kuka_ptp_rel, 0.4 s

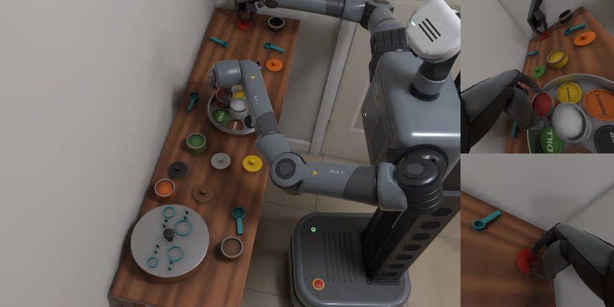R joints -18 65 21 95 52 -59 26, 456 -669 34, 1 0 -100, 86 -51 1, 10, tips 17 27 123, 25 62 125, 6 44 75, -13 40 67. L joints 71 -1 -61 68 61 -60 0, 526 -283 50, 1 1 -100, -25 97 1, 37, tips 17 -9 124, 27 -81 125, 6 -45 63, -14 -42 57. Torso joints 647. Base. Camera 492 737 1209, 1 -56 -83, -100 -1 0

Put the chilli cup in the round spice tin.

R: PTP_REL {A1 0.20, A2 -0.51, A3 -0.84, A4 -0.45, A5 -0.56, A6 0.80, A7 0.00}
R: GRIP(1.3)
R: SET_thumb({thumb_x 0.1, thumb_y 4.8, thumb_z 0.1})
R: SET_index({index_x -0.4, index_y -3.7, index_z 0.0})
L: PTP_REL {A1 1.13, A2 1.10, A3 1.31, A4 2.07, A5 -0.54, A6 -2.18, A7 2.83}
L: GRIP(50.1)
L: SET_thumb({thumb_x -0.2, thumb_y 8.2, thumb_z 0.0})
L: SET_index({index_x 1.3, index_y -11.1, index_z 0.1})
L: SET_middle({middle_x 0.0, middle_y 1.5, middle_z 6.3})
L: SET_ring({ring_x -0.1, ring_y 1.7, ring_z 5.7})
